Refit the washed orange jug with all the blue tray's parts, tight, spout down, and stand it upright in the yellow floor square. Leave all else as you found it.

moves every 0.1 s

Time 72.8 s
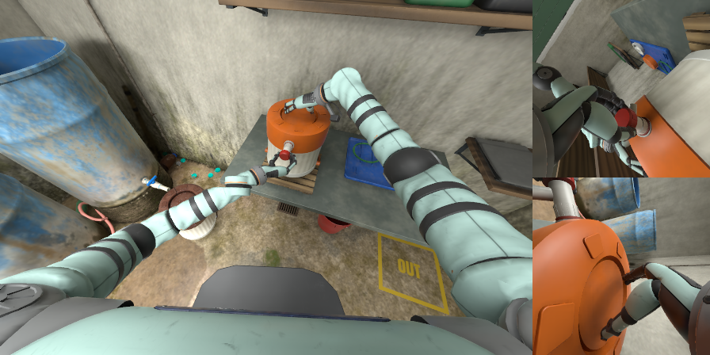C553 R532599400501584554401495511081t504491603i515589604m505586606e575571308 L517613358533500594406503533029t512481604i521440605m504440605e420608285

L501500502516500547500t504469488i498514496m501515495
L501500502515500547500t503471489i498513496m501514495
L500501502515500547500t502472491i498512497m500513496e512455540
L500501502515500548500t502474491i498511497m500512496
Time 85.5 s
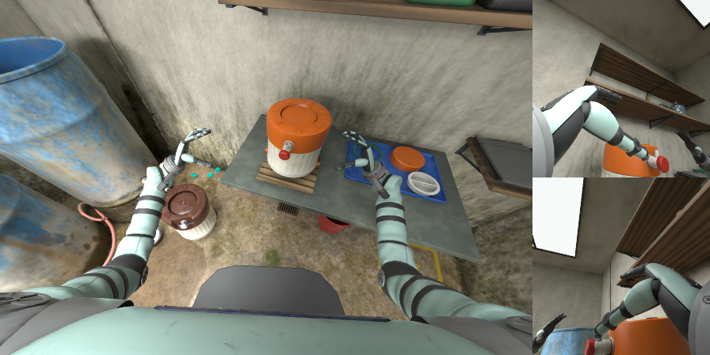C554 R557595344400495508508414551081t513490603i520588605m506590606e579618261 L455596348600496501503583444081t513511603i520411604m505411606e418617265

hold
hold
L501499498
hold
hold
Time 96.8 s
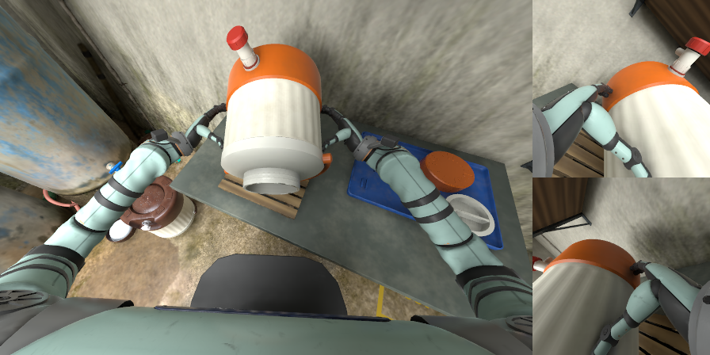C560 R533584335400501509509506599081t512468588i517611589m503612589e611601247 L476584337600501501501494400081t511532588i517389589m503387589e390599256

R489498499472503502500t504504504 L510497498472498501500m503511507
R489497499473502501500m502494504 L510497498473498501500i502503502m502512506
R489497499473502501500t504504504i502494504m502494504 L511497498473498501500t506496504m502512506
R489497498473502500500 L511497498472498501500m502512506
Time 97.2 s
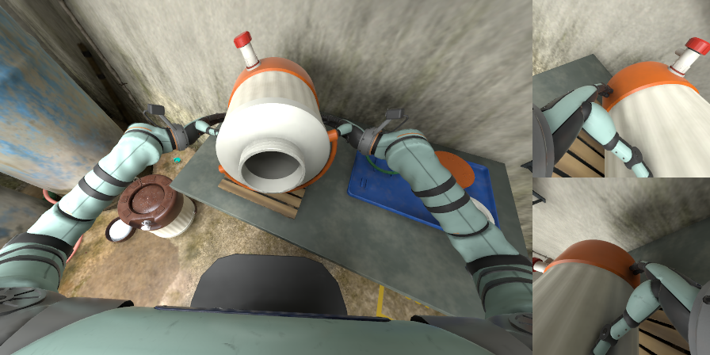C560 R533584336400502509509548588081t513468588i518610589m504611590e614596253 L476584338600503501502453412081t513532588i518390589m504388590e387593261

R489497498472501500500i502494505 L511497497472499502500m502512507
R489497498472501500500t502504505 L511496497472499502500
R489501498472501500500 L511500498472499502500t504495505i501503503m501513507
R489506498473501500500m501493505 L511506497472499502500t503495505
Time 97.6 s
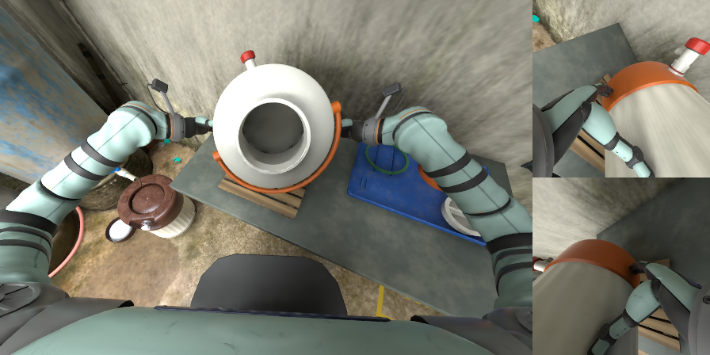C560 R533585336400504507508580559081t515468588i519611589m505612590e618585261 L476585338600504499503420440081t515532588i519390589m504388590e385582270

R489509498473501500500t500505505i501493505 L511509497472499503500
R489510498472500499500m500492505e492487524 L511509497472499503500t502495505m501514507
R489510498472500499500t499505505m500492504 L511510497471500503500t501495505i500503502
R488510498472500499500t498505505i500493505m500492504 L511510497471500503500e515492524
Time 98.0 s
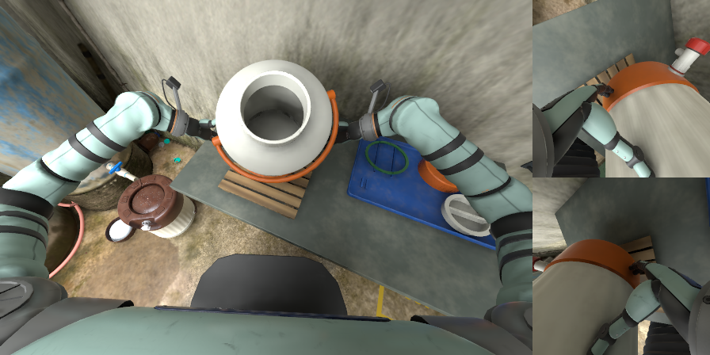C560 R533591336400505505506598520081t515468589i519611589m504612591e617579268 L476591338600506497505402479081t515532588i519390590m505389591e386576277

R488509498475500499500i500492505 L511509497475500502500t500495505m500513506
R489507498480500499500t497505505m500492504 L512507498480500502500
R489506497483499499500i499492505 L512505497482500503500t500494505i499502501m499513506
R489506497483499499500t497506505 L512505496483500502500t499494505
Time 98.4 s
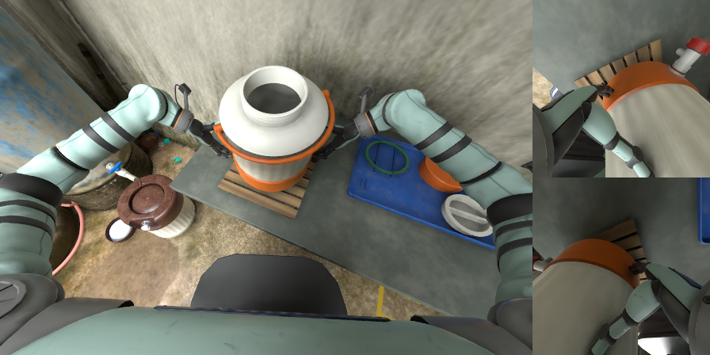C560 R533596335400506503505599487081t515468589i519610590m504611591e615576273 L476596337600506496506401512081t514532588i519390590m505389591e389574282

R488503498488499499500t497506505 L511503497487501502500m499513506
R488499498495500499500t497506505 Lt499494506i499502501
Rt496506505i499492504 Lm499513506
L512496496500500501500
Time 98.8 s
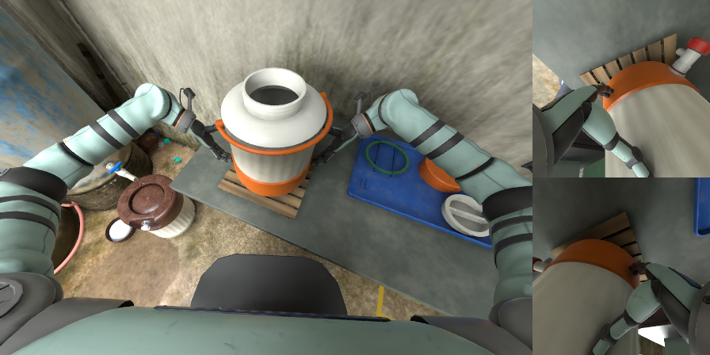C560 R533598335400506503505597475081t513468588i519610590m503611591e614575275 L476598337600506494507403524081t513532588i518391590m504389591e391573284

Ri498493504m500492503 Li499501501
Rt497506505
Ri498493505
R488498498500499499500 L511498498m499513506
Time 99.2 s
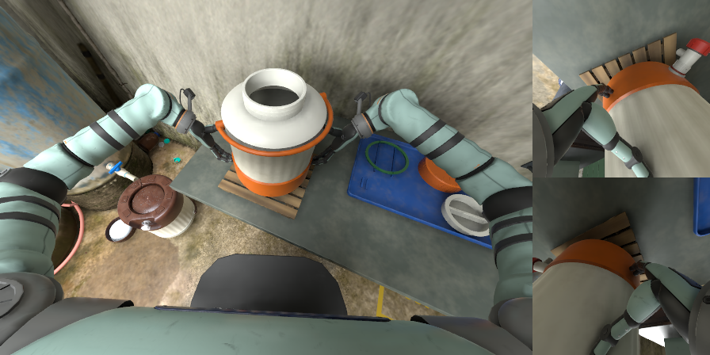C560 R533598335400506503505597475081t512468588i518610589m503610590e614575275 L476598337600505495507403523081t513532589i518390590m504389591e391574284

R488504498t498506506i499493505 L511504497
R488508498500499499500m501493504 L511508497t501494506i499501500
R488507498m502493504 L511507497499501502500m499513506
R488505498 L511505497m499513506
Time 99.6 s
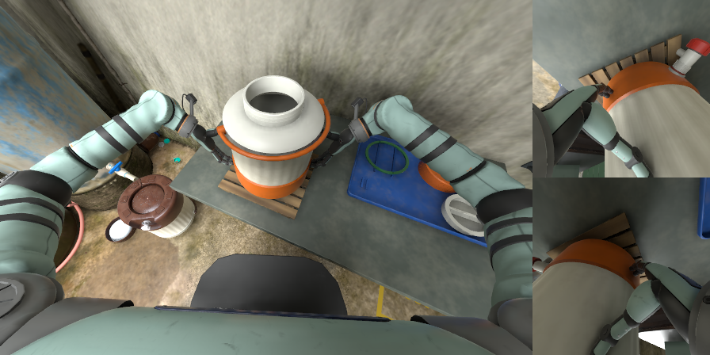C560 R533603335400505503504597475081t512469589i517610589m503610591e613578275 L476602338600506495507403524081t513532589i517391590m504390591e392576283

R489502498 L511503497
R489501497m502494504 L511501496499500501500t500493506i500500501
R489501498500499499500 Li501499500
Rt497507506m502495504 Lm499510506
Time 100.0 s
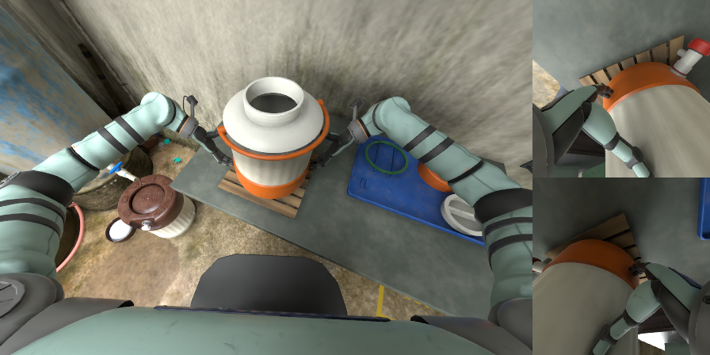C560 R533604336400506502505597475081t513468589i518609590m503608591e612578276 L476604338600506495507403524081t513532588i517391590m504391591e392576284

Rm502496504
Ri500495504m503497503 Lm498509505
R490500498 L510500498
R494500498i500496503m503498502 L506500498
R501498498 L499497498m498508505
R514491498i499497502 L486491499t500493506
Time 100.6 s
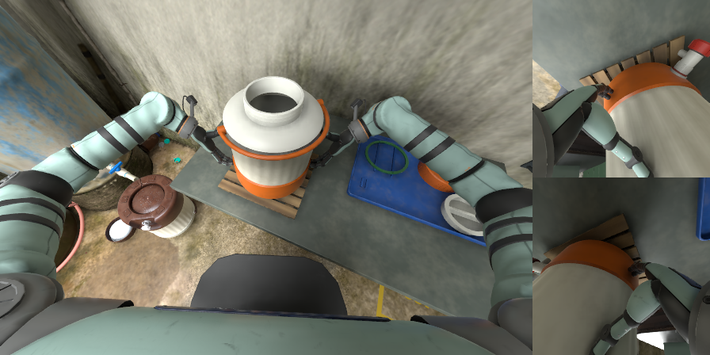C560 R533604336400506502505597474081t513469589i518608592m504608593e613578275 L475604338600506495507403525081t513531589i518390590m503393593e392576284

R526484498502499499500t499506504i500495504m499496503e510490494 L476487498501500501500i500504503m500503503
R532484501505495497500t501506504i500492506m498492506e508489496 L474494494506501501500t500494504i500510508m501503504
R533487505509490496500t502508505i500489508m498489508 L478504489512502502500t500492505i500512509m502507507
R531490509514484495500t501507505i500488508m499489508 L484510484519503503500i500512508m501510507
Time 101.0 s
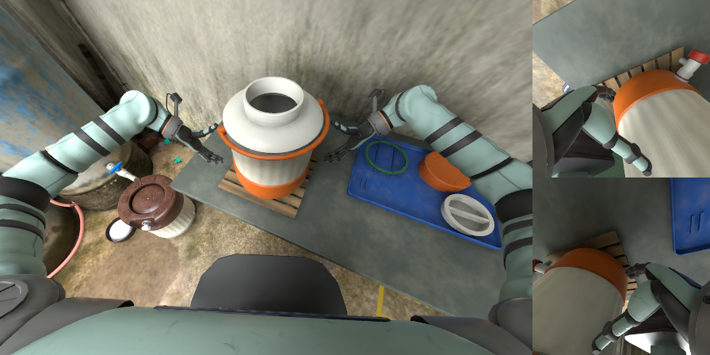C560 R547598337401510495510598483081t512478597i518599599m504600599e616573274 L465603336599509494510402515081t513522597i518398597m503401599e385573278

R530492513518480493500t501506504i500487506m500488506 L487512481525503504500t500494504i500512507m501505503e483511468
R529493513519479493500t500505503i500485504m500488503 L487511479527503505500t500495503i500505503m500505503e483511464
R528492512520479493500t500505503i500488502m500488502 L485508479527503506500t500495503i500505503e484506463
R529492512520479492500t500506503i500492501m500489501 L483507480527502507500i500502501m500501501e485503463
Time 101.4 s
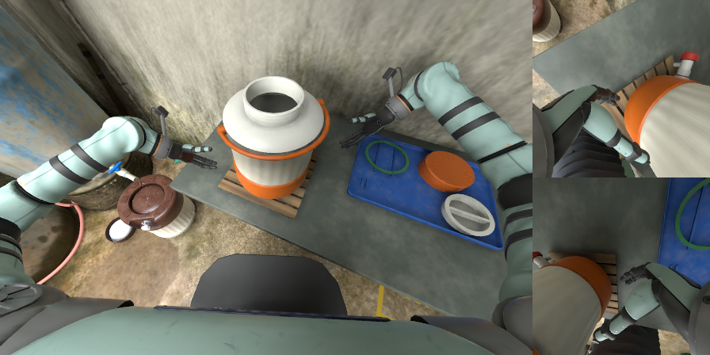C560 R560596342408524469520597516081t513486601i518582605m504585605e615568278 L459608327598519495517405475081t513515601i518408602m503408604e377576262

R528493511520479492500t500507503i500491500m500488500 L481507481526502509500t500494501i500510504m500506501e487502462
R526494512519480492500t500512502i500487500m500488500 L480507482525502511500t500498501i500501501m500501500
R526495512519480492500t500512501i500488500m500488500 L479506483525501512500
R524497511520479492500t500510500i500488500m500488500 L478506483524502513500
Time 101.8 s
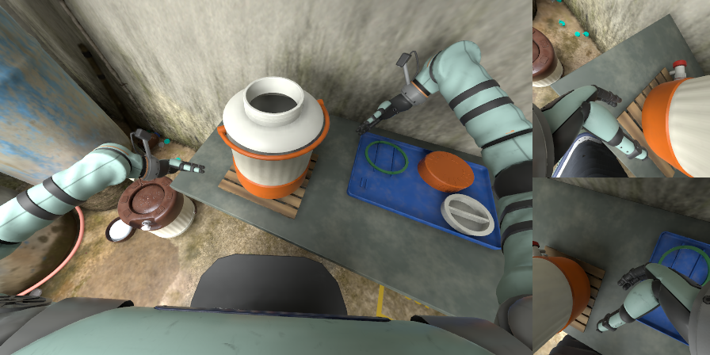C560 R571595346422543454521587545064t513495605i517571605m504573605e612565282 L451612321594534501529422444081t513511603i518412605m503411605e371576244

R522498511520479493500t500511500i500488500m500488500 L477506483523502514500
R521499511520479493500t500512500i500495500m500489500 L477506482523502516500e500505458
R521500510520479492500t500512500i500495500m500495500 L477506482522502517500e504509456
R519502510520479492500t500511500i500497500m500497500 L477506481521503518500e507509457
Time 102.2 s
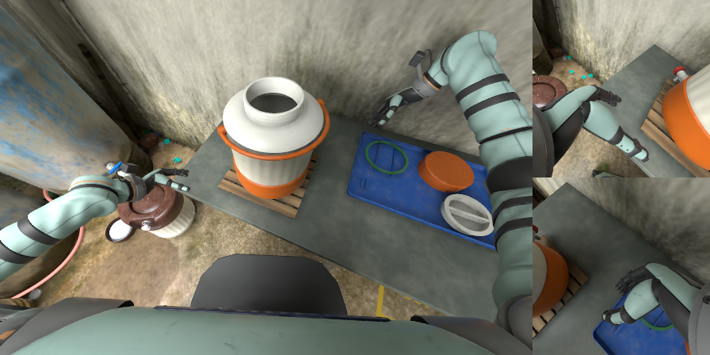C560 R583595352447568449508564577036t513510605i517560605m504558605e610566284 L439616313583554515541460418081t513511603i518412604m503410605e371576225

R518504510520479492500t500511500 L478503481519503520500
R516505510520479492500t501509499i500494499m500495499 L480497482518503521500
R515506510520480492500t501500500i500499500m500499500 L484492484516503518500
R514507509519480493500t500502500 L491495490509501510500
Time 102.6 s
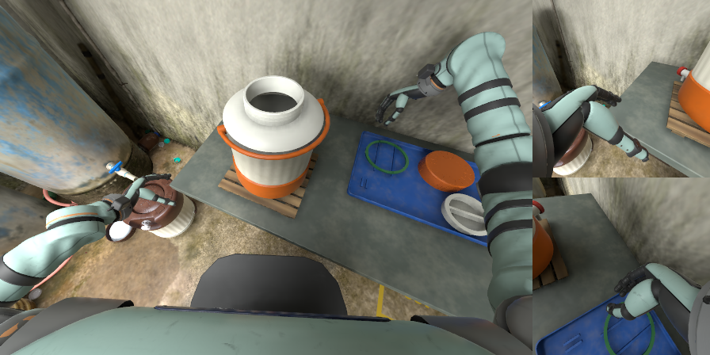C560 R591598357471587459486538591022t513520604i517554605m504555605e610570283 L429615306565570529543497410081t513511603i518412604m503410605e374577207

R513508509519479493500t500511497i500494498m500497499 L497498497502500503500
R513510509520479492500t499500500i500501500m500501500
R512511508520479492500t500500501
R511510506519479492500
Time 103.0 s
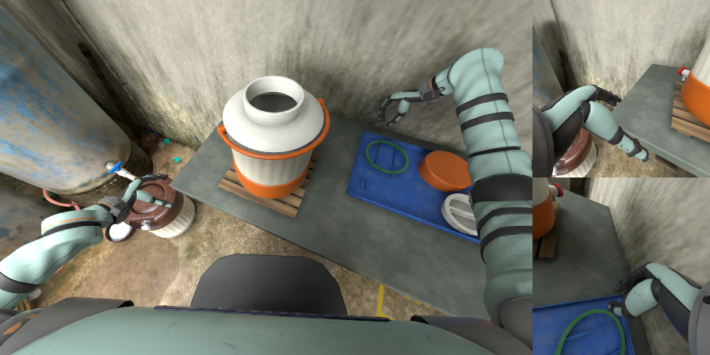C560 R598603362491598481459514590020t513523604i517555605m504556605e609576280 L429615305563572530543500410081t513511603i518412604m503410605e375577206

R510513504518481493500
R509521504513487496500
R508529505507493497500
R505537503
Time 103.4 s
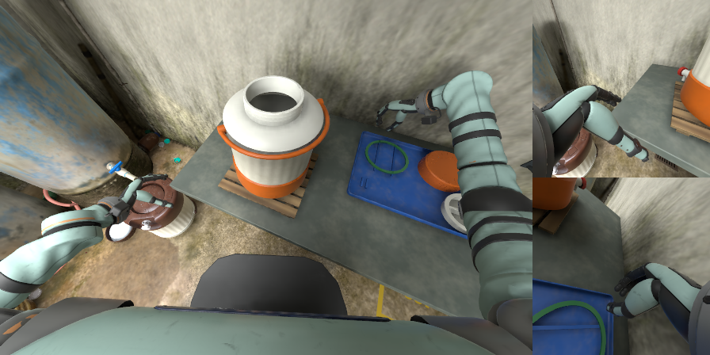C560 R602611365500600499443501582022t513522605i517556605m504557605e608582278 L429615305563572530543500410081t513511603i518412604m503410605e375577206

R502535500
R500519499 L500499499
R500504498
hold
